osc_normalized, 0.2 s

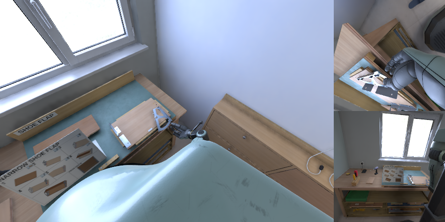R 321 -449 64, 100 7 0, 0 0 -100, 22, tips 19 35 148, 31 76 150, 8 77 149, -13 49 80. Base. Head -52 55. Camera 74 -57 933, 35 -45 -82, -79 -62 0

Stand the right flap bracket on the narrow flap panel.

[0.085, 0.003, 0.000, 0.000, -0.001, 0.013, 0.61, 0.000, 0.000, 0.000, 0.000, 0.000, 0.000, 0.000, 0.000, 0.000, 0.000, 0.000, 0.000, 0.000, 0.000, 0.000, 0.000, 0.000]
